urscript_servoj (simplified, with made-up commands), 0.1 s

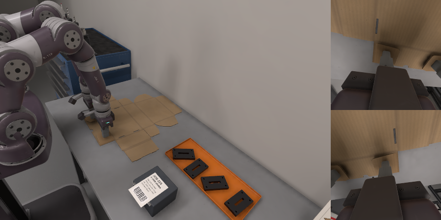R joints -21 18 46 101 1 16 20, 355 -77 25, 0 0 -100, 1 -100 0, 0. L joints -20 24 34 109 0 12 20, 354 84 25, 1 0 -100, 2 -100 0, 0. Torso joints 685. Base. Camera 145 -751 683, 52 62 -59, 81 -58 9
right: servoj([-0.3606, 0.3090, 0.7943, 1.7577, 0.0116, 0.2800, 0.3429])
right: rq_move(255)
left: servoj([-0.3448, 0.4185, 0.6019, 1.9088, 0.0039, 0.2040, 0.3570])
left: rq_move(255)
set_torso([0.685])
set_base([0.000, 0.000, 0.0000])

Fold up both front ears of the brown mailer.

right: servoj([-0.3335, 0.2513, 0.7764, 1.7974, 0.0118, 0.3157, 0.3155])
left: servoj([-0.3147, 0.3625, 0.5838, 1.9445, 0.0085, 0.2411, 0.3227])
set_base([0.000, 0.000, 0.0003])
